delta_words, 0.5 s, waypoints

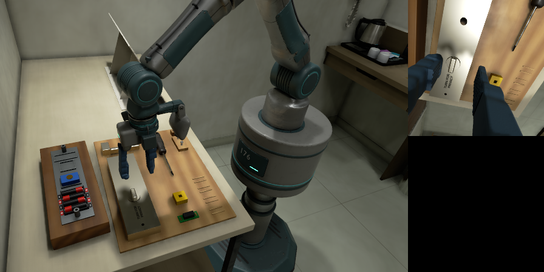R -90 540 574, 6 100 4, 90 -7 43, 53. Base. Camera 658, 7 59 80, 99 -11 0

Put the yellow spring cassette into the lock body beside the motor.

R right 104 down 43 cw 1 tipright 1 B500500500
